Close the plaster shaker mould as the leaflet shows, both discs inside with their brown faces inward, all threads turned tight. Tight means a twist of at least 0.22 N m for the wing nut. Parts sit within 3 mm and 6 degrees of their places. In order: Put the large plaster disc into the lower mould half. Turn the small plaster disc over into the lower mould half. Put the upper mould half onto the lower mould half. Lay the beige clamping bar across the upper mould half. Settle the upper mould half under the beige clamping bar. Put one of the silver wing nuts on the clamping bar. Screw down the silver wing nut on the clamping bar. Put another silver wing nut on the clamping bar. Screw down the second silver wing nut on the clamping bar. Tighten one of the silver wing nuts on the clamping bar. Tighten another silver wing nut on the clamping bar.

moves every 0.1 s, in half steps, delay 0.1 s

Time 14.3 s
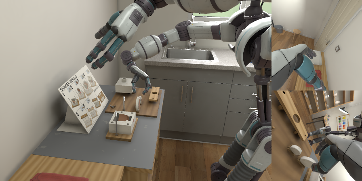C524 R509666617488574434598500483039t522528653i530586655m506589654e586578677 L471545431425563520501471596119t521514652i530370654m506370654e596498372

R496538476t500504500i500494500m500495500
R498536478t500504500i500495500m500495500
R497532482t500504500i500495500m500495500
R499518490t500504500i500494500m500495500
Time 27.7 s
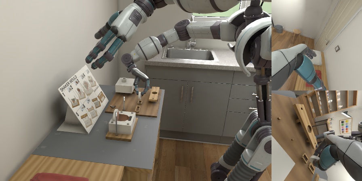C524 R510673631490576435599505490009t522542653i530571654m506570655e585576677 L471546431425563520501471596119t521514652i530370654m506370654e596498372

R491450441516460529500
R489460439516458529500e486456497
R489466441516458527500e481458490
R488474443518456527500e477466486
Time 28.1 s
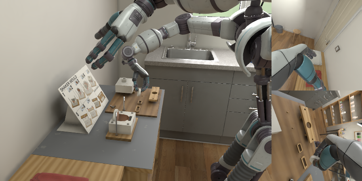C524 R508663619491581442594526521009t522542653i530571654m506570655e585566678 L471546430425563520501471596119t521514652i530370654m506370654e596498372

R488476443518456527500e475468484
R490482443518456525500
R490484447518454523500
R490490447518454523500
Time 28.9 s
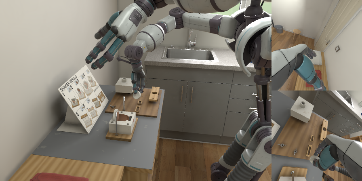C524 R504657596494591460543539582009t522542653i530571654m506570655e572555669 L471546431425563520500471596119t521514652i530370654m506370654e596498373

R492500451519450516500e461480463
R492500451519450516500e463482463
R490498451517450515500e465482461
R492502451517450511500
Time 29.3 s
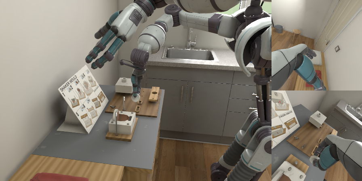C524 R502657586496596472504529596009t522542653i530571654m506570655e563550661 L471546430425563520500471596119t521514652i530370654m506370654e597498372

R490496451517450511500
R492500451517450509500
R492500451515448507500
R492500453515448507500e471480462
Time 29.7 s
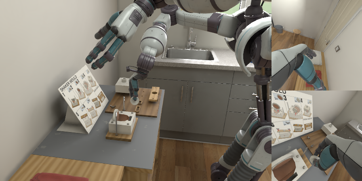C524 R500657576498599483465515592009t522542653i530571654m506570655e555547652 L471546431425563520500471596119t521514652i530370654m506370654e596498373

R492500453516448505500e473476460
R492498453516448503500
R490496451516446503500
R494502451514446499500
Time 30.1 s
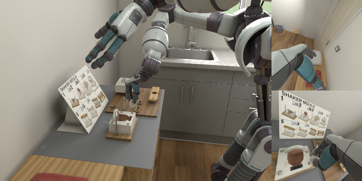C524 R498656566499600495431503572009t522542653i530571654m506570655e549542644 L471545430425563520501471596119t521514652i530370654m506370654e597498372

R490500451514448497500
R490502453514448497500
R492506453512448497500e483478465
R491512457510452495500
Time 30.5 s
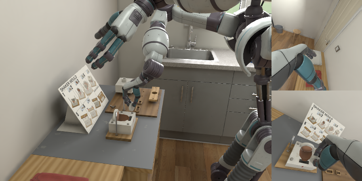C524 R496657556501600507408498539009t522542653i530571654m506570655e545538635 L471546431425563520500471596119t521514652i530370654m506370654e596498373

R493516463510460495500
R496520478506474496500
R499524490502488498500
R500520498
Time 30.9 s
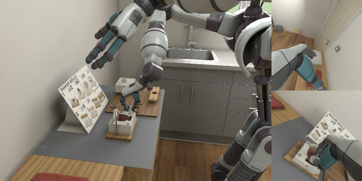C524 R495661550502599514401500514009t522542653i530571654m506570655e542536629 L471546430425563520501471596119t521514652i530370654m506370654e596498372

R500510500
hold
hold
hold
R498502500
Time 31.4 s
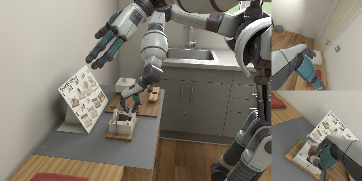C524 R495663550502599514401500514009t522542653i530571654m506570655e541538628 L471546431425563520501471596119t521514652i530370654m506370654e596498372

R496504500e503516510
R496506502500498498500e505526516
R496508502e505528518
R496510502e503524514
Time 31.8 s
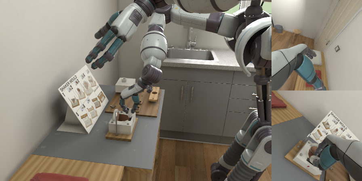C524 R494664550503599514401501513009t522542653i530571654m506570655e541541630 L471546430425563520501471596119t521514652i530370654m506370654e597498372

R494506502498498500500e502512506
R496508500
R498512500
R500508500
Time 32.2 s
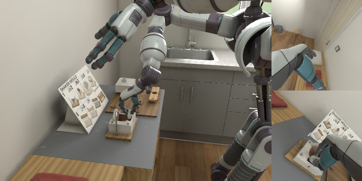C524 R493666550503599513401501512009t522542653i530571654m506570655e542545632 L471546431425563520501471596119t521514652i530370654m506370654e596498372

R502506500
R504502498
R504502498
R504504500
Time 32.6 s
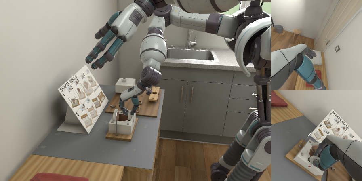C524 R494667550503599513401501512009t522542653i530571654m506570655e542545632 L471546431425563520501471596119t521514652i530370654m506370654e596498372

R502506500
R500510500
R500512500
R500512500
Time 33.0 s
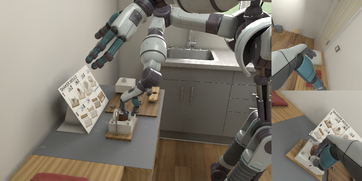C524 R494669550503599513401501512009t522542653i530571654m506570655e541547631 L471546431425563520501471596119t521514652i530370654m506370654e596498372

R498510500
R498510500
R500510500
R500512500m501491496
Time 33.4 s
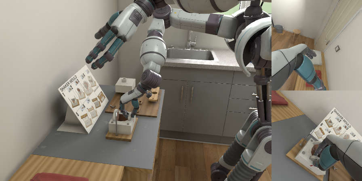C524 R494671550503599513401501512009t522542653i530571654m506570655e541548631 L471546430425563520501471596119t521514652i530370654m506370654e596498372

R500512500
R500510502
hold
R500500500
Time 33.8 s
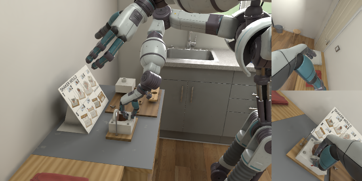C524 R494673549503599513401501512008t522542653i530571654m506570655e541550631 L471546430425563520501471596119t521514652i530370654m506370654e596498372

hold
hold
hold
hold
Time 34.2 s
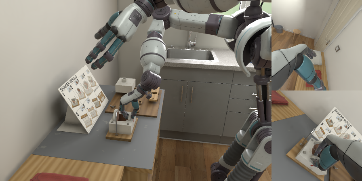C524 R494672549503599513401501512008t522542653i530571654m506570655e541550631 L471546431425563520501471596119t521514652i530370654m506370654e596498372

hold
R500500502t501515496i500491497m500493497
R500498502t500506499i500496499m500497499
Rt499500500i499500500m501500500
R500496500t500500499i500501500m500501500
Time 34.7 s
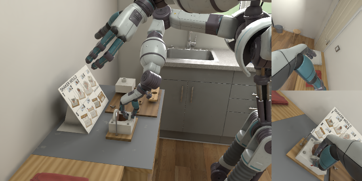C524 R494672549503599513401501512010t522541653i530571654m506570655e541550631 L471546430425563520501471596119t521514652i530370654m506370654e596498372

R500496500t500500499
R500492500t500500499i500501500m500501500
R500476500t500498500i500502499m500502499
R500452500t500494500i500507499m500507499
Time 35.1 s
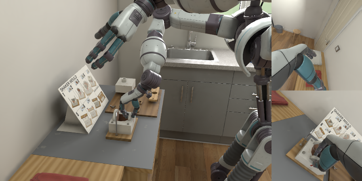C524 R494671550503599513401501512013t522539652i530573654m506572655e541549631 L471546431425563520501471596119t521514652i530370654m506370654e596499372

R500426498500502500500t500491500i500510500m500512499
R500406500t500489500i500512501m500513500
R500390502t500489501i500511501m500512501e523420512
R499386508500502500500t500489501i500511501m499511501
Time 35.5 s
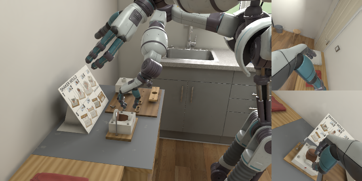C524 R493653550503599513401501513036t522529653i530585654m506585654e544539634 L471546430425563520501471596119t521514652i530370654m506370654e596499372

R498394530500504500500i500508500m499508500
R493408558500506500500t500497500
R491438588498508500500
R487468609496508500500e570484580
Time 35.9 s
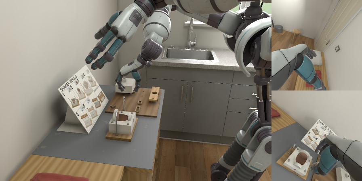C524 R493631558502599513401500516054t522520653i530595654m505595654e553523642 L471546430425563520501470596119t521514652i530370654m506370654e596499372

R487490619496510500500e570498580
R487498619498510502500e572526586
R489502617498510502500e575548590
R487500619498510502500e576538578
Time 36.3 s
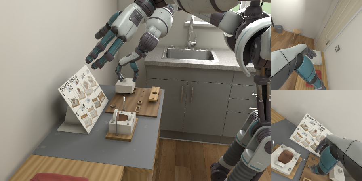C524 R490629584503599510403500523054t522521653i530595654m505595654e568524660 L471546431425563520501470596119t521514652i530370654m506370654e596499372

R487500619498510502500e573526564
R489500617498510502500e575542564
R489500617498510502500e574546558
R488502621496510502500e572528548
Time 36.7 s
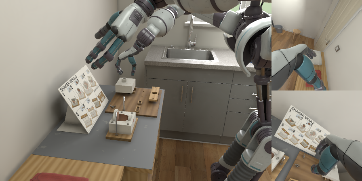C524 R487629609502600507405500530054t522521653i530595654m505595654e585533675 L471546430425563520501470596119t521514652i530370654m506370654e597499372

R487500619496510502500
R489502617498510502500
R489502617498510502500
R487498617498510502500
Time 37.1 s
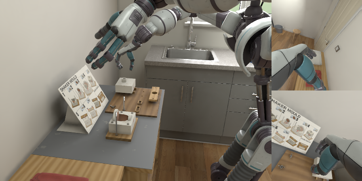C524 R485629636502600504407500537054t522521653i530595654m505595654e599538684 L471546431425563520501470596119t521514652i530370654m506370654e596499372

R487498619498510502500e548534524
R489502619498510502500e541530519
R489516617498510502500e529520512
R488528607498510504500e517516507
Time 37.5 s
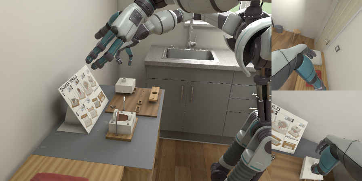C524 R482630661502600502410501544054t522521653i530595654m505595654e609544689 L471546431425563520501471596119t521514652i530370654m506370654e596499372

R491560586498508502500
R495592560500506500500
R496596530
R497588510502502502500
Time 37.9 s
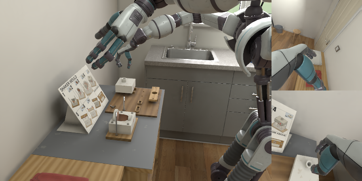C524 R480644678501600500413501549054t522521653i530595654m505595654e610549690 L471546431425563520501471596119t521514652i530370654m506370654e596498372

R500564500e482518495
R500536498
R500514496
R502510498
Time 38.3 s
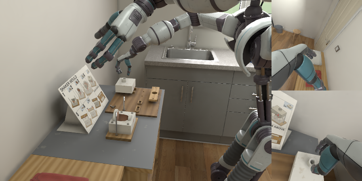C524 R480656679500600501413500549054t522521653i530595654m505595654e607553689 L471545431425563520501471596119t521514652i530370654m506370654e596498372

hold
hold
hold
hold
R500516498t500503500i500499500m500498500
